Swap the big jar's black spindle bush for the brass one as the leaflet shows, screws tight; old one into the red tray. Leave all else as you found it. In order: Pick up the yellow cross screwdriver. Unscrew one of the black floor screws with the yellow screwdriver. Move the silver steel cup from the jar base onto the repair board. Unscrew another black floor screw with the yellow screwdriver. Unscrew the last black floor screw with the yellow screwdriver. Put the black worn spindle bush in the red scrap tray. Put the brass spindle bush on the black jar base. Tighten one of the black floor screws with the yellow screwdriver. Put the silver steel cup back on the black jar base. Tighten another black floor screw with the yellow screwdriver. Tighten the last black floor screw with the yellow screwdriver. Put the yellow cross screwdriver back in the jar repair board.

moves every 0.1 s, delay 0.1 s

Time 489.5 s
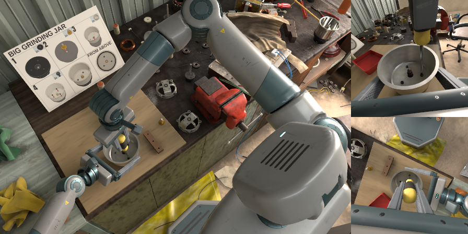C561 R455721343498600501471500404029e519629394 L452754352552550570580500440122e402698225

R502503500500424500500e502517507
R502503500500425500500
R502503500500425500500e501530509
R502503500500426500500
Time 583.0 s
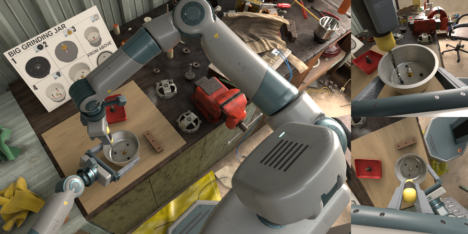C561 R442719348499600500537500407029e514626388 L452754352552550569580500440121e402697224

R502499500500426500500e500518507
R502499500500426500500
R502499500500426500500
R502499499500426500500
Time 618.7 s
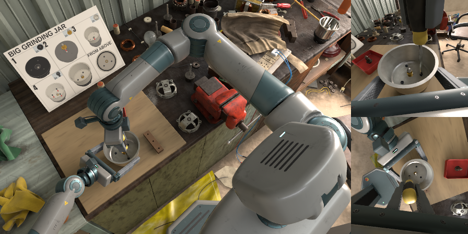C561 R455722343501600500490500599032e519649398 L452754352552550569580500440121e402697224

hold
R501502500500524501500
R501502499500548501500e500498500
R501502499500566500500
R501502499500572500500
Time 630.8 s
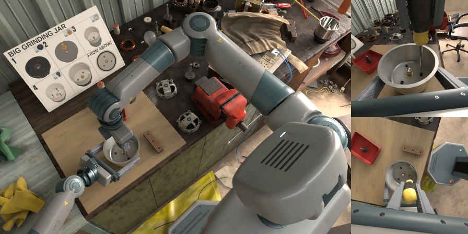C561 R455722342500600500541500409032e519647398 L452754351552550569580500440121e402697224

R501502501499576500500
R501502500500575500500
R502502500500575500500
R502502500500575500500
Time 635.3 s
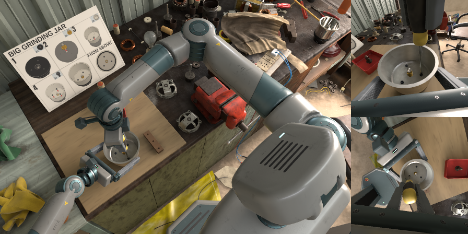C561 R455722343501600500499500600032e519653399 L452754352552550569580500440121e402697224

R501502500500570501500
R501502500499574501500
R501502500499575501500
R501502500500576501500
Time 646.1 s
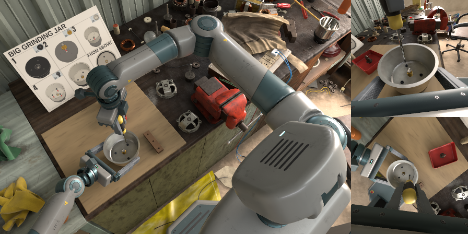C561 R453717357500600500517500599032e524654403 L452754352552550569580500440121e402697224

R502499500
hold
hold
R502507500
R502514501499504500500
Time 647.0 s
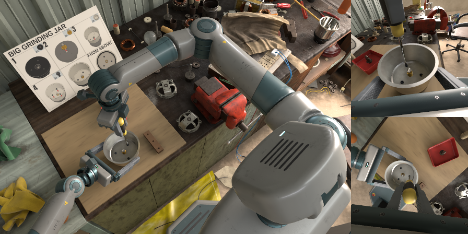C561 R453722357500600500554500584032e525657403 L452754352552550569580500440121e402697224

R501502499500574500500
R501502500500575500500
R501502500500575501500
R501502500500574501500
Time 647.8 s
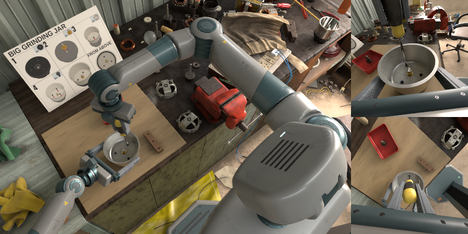C561 R453722357500600499577499436032e525656403 L452754352552550569580500440121e402697224

R501502500500575501500
R501502500500575501500
R501502500500575500500
R501502500500575500500
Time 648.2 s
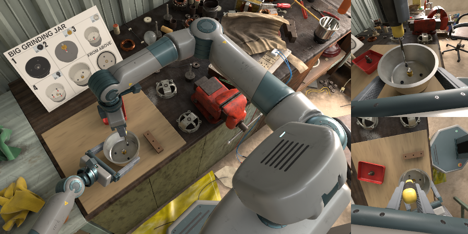C561 R453722357500600499513499401032e525657403 L452754352552550569580500440121e402697224

R501502500500574500500e500499501
R502502500500574500500
R502502500500574500500
R502502500500575500500
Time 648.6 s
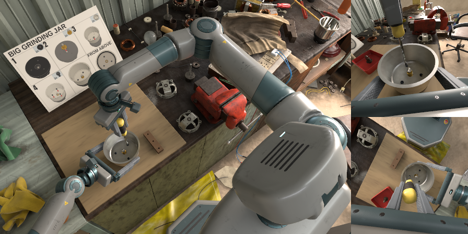C561 R453722357500600500434500425032e525656403 L452754352552550569580500440121e402697224

R502502500500575500500
R502502500500575500500
R502502500500572500500
R501501500500553500500
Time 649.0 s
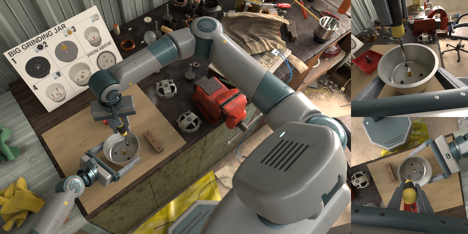C561 R453722357500600500400500501032e525656404 L452754352552550569580500440121e402697224

R501499500500528500500
R501496500500491500500
R501492500500459501500
R502492500500438501500
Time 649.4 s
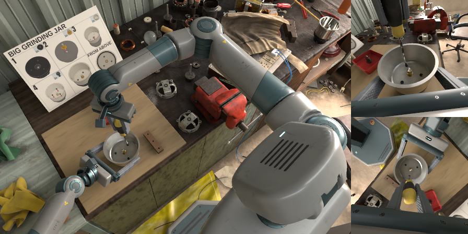C561 R453721357500600500401500517032e525656403 L452754352552550569580500440121e402697224

R502493499500430501500
R502497499500427501500
R501498499500426501500
R501499500500426501500
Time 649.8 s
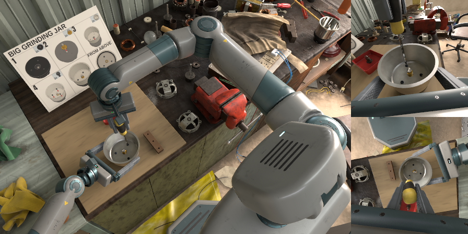C561 R453720357500600500414500449032e525655404 L452754352552550569580500440121e402697224

R501499500501426501500
R501499500501426501500
R502499499500426500500
R502499499500426500500
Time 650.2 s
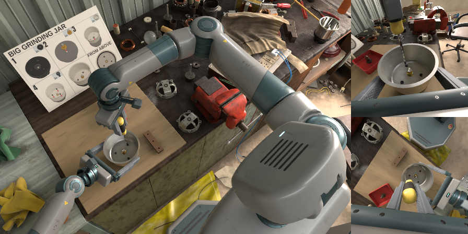C561 R453720357499600500482500402032e525656404 L452754352552550569580500440121e402697224

R502499499500426500500
R501499500500426501500
R502498500500426501500
R502498500500425500500
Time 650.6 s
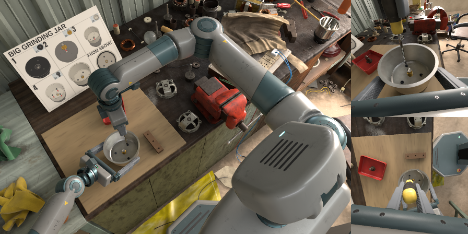C561 R453720357500600500562500421032e525656404 L452754352552550569580500440121e402697224

R502499500500425500500
R501499500500425500500
R501499500500426500500
R502499500500426501500
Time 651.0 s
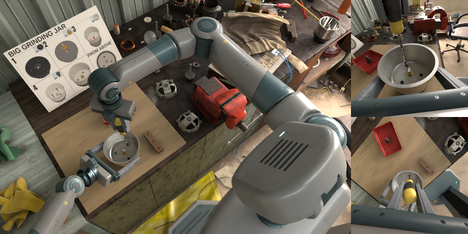C561 R453720357500600499600500506032e525657403 L452754352552550569580500440121e402697224

R502499500501426501500
R502499500501426501500
R502501500501426500500
R502503500500427500500
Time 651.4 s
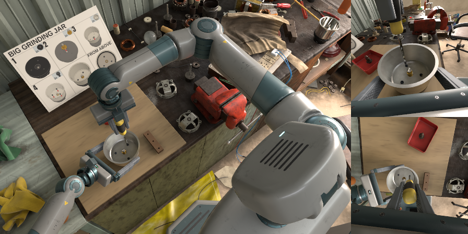C561 R453720357500600500570500572032e525657404 L452754352552550569580500440121e402697224

R502505500500445500500
R501506500500468500500
R501505500
hold
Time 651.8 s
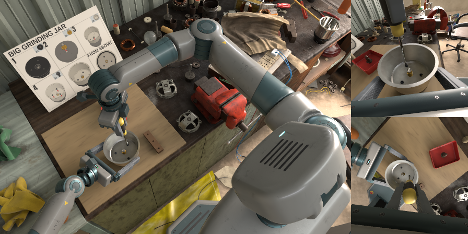C561 R453722357501600500518500598032e525658403 L452754352552550569580500440121e402697224

hold
hold
R501502500500523501500
R501502500500547500500
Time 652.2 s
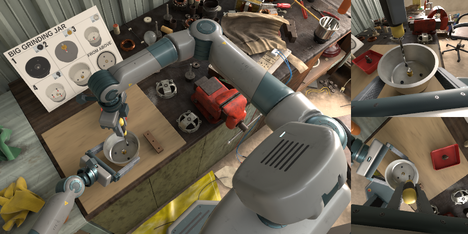C561 R453722357501600500522500598032e524658403 L452754352552550569580500440121e402697224

R501502500500566500500
R501502500500573500500e500501500
R502502500500575501500
R502502500500575501500
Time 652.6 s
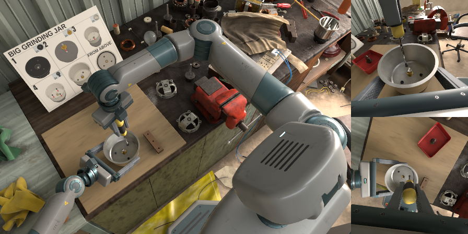C561 R453722357501600500577500564032e524658403 L452754352552550569580500440121e402697224

R501502500500576501500
R501502500500576500500
R501502500500576500500
R501502500500575500500
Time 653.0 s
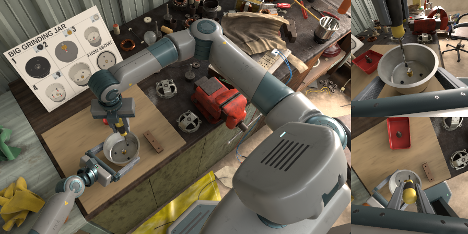C561 R453722357500600500599500484032e525658403 L452754352552550569580500440121e402697224

R501502500500575500500
R501502500500576500500
R501502500500576500500
R501502500500576501500
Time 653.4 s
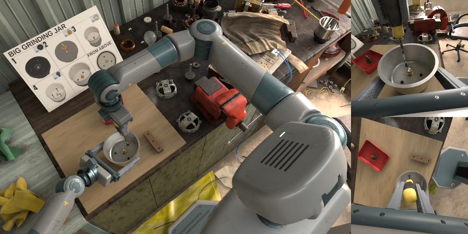C561 R453722357500600500553499415032e524658403 L452754352552550569580500440121e402697224

R501502500500576501500
R501502500500576500500
R501502501500575500500
R501502500500575500500
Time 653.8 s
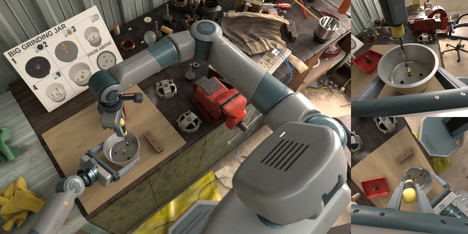C561 R453722357500600500461500408032e524659403 L452754352552550569580500440121e402697224

R502502500500575500500e500501500
R502502500500576500500
R502502500500576500500
R502502500500576500500
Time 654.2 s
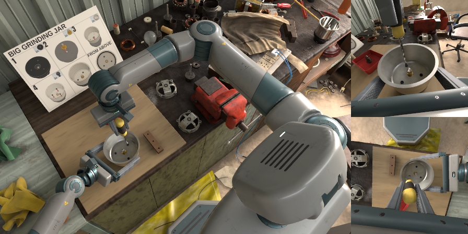C561 R453722357500600500409500459032e525659403 L452754352552550569580500440121e402697224

R502502500500573500500
R502501500500554500500
R501499500500529500500
R501496500500492500500
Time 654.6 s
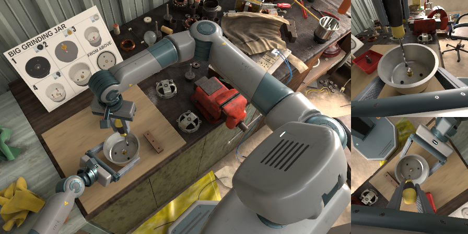C561 R453722357500600500405500530032e525659403 L452754352552550569580500440121e402697224

R501492500500460500500
R501491500500439501500
R501493500500430501500
R502497500500427501500
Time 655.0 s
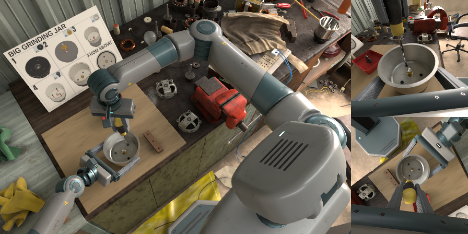C561 R453720357500600500401500488032e525658403 L452754352552550569580500440121e402697224

R502499500500426501500
R501499499500426501500
R501499499500426501500
R501499499500426501500
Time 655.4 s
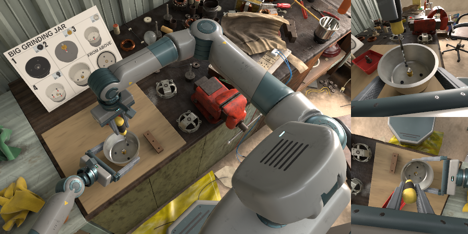C561 R453720357500600500443500418032e525658403 L452754352552550569580500440121e402697224

R502499500500425500500
R502499500500425500500
R502498500500426500500
R501498499500426501500
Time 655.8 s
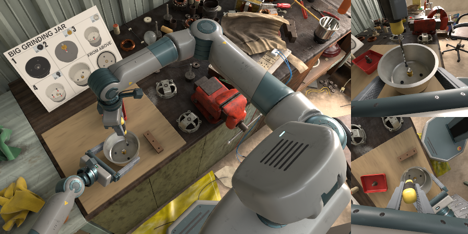C561 R453720357500600499524499403032e525658403 L452754352552550569580500440121e402697224

R501498499500426501500
R502499500500425501500
R502499500500426500500
R502499500500426500500
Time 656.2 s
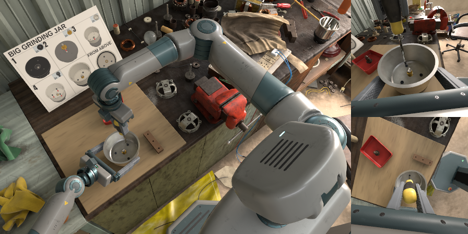C561 R453720357500600499589500454032e525658403 L452754352552550569580500440121e402697224

R502499500500426500500
R502499500500426501500
R502499500500425501500
R502499500500425501500
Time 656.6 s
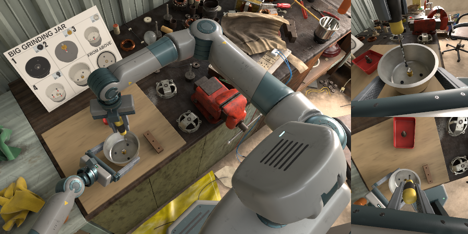C561 R453720357500600499593500537032e525658404 L452754352552550569580500440121e402697224

R501501500501425500500
R501503500501427500500
R501505500501445500500
R502506500500470500500
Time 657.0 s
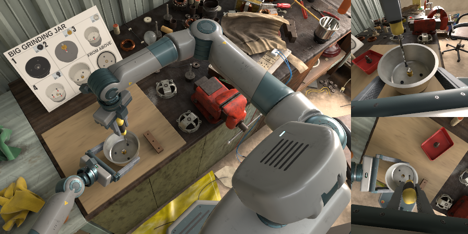C561 R453721357500600500528500596032e524658403 L452754352552550569580500440121e402697224

R502505500500506500500
R502503500500538500500
R502502500500560500500
R501502499500571500500
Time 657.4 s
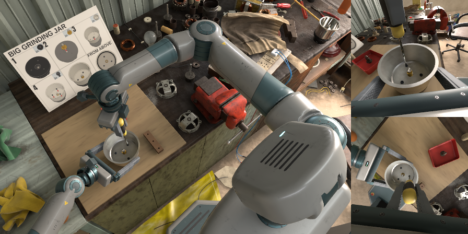C561 R453722357500600500550500586032e524659403 L452754352552550569580500440121e402697224

R501502500500574500500
R501502500500575500500
R501502500500575501500
R501502500500575501500
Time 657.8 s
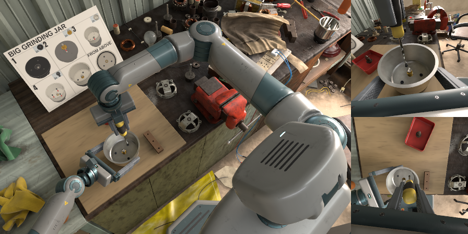C561 R453722357501600500598499520032e524659403 L452754352552550569580500440121e402697224

R501502500500576501500e500502500
R501502500500576501500
R501502500500576501500
R501502500500575501500
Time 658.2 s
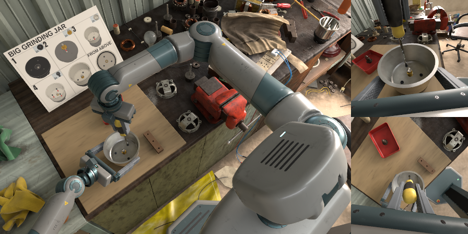C561 R453722357501600500585499448032e524660403 L452754352552550569580500440121e402697224

R501502500500575501500
R501502500500575501500
R501502501500576501500
R501502501500576501500
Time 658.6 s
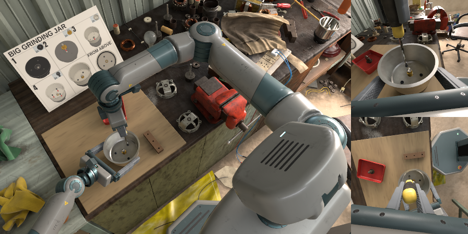C561 R453722357500600500518500402032e524660403 L452754352552550569580500440121e402697224

R501502501500576500500
R501502500500575500500
R501502500500575500500
R502502500500575500500
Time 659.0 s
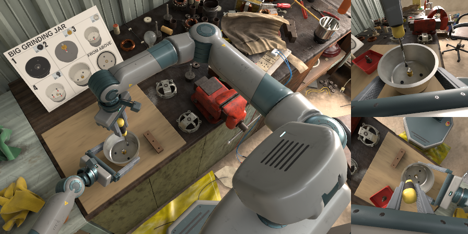C561 R453722357500600500437500422032e524661403 L452754352552550569580500440121e402697224

R502502500500576500500
R502502500500576500500
R502502500500575500500
R502502500500558500500
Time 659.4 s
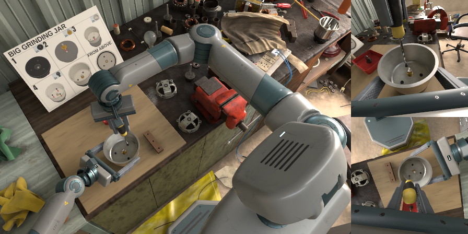C561 R453722357500600500400500496032e525663403 L452754352552550569580500440121e402697224

R501502500500535500500
hold
hold
hold
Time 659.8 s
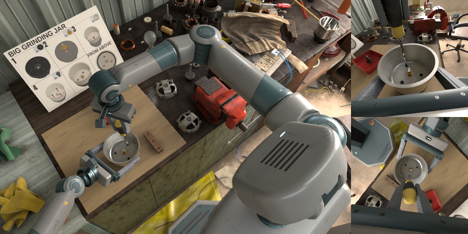C561 R453722357500600500407500536032e524663403 L452754352552550569580500440121e402697224

R502502500
R502500500500494501500
R502496500500473501500
R502492500500450501500
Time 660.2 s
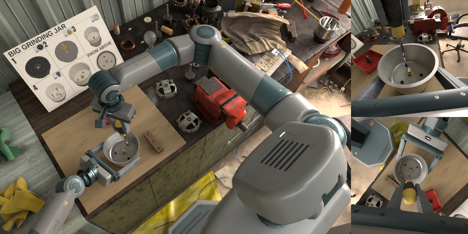C561 R453722357500600500404500528032e525663403 L452754352552550569580500440121e402697224

R501491500500435500500
R501493499500428501500
R501497499500426500500
R502499500500426501500
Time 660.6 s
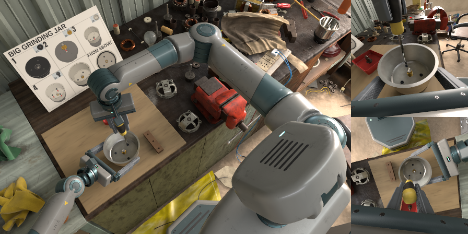C561 R453720357500600500412500452032e524661403 L452754352552550569580500440121e402697224

R502499500500426501500
R502499500500426501500
R501498499500426501500
R501498499500426500500
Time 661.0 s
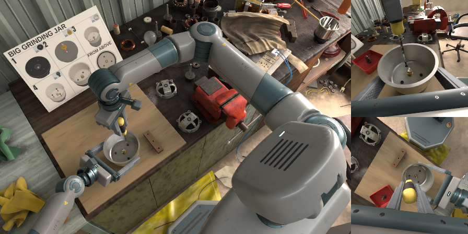C561 R453720357500600500488500401032e525660403 L452754352552550569580500440121e402697224

R501498499500426500500
R502499500500425500500
R502499500500425501500
R502499500500425501500
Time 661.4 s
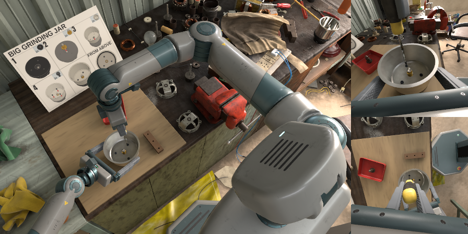C561 R453720357500600499567500426032e525660403 L452754352552550569580500440121e402697224

R502499500500426501500
R502499500500426500500
R502499500500426500500
R501499500501426500500
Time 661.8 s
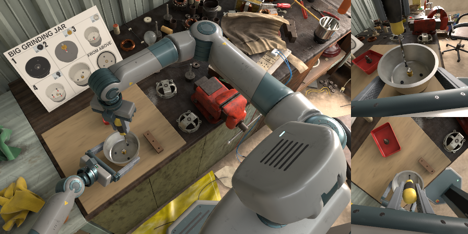C561 R453720357500600499600500491032e525659403 L452754352552550569580500440121e402697224

R501499500501426501500
R502499500500426501500
R502499500500425500500
R502501500500425500500
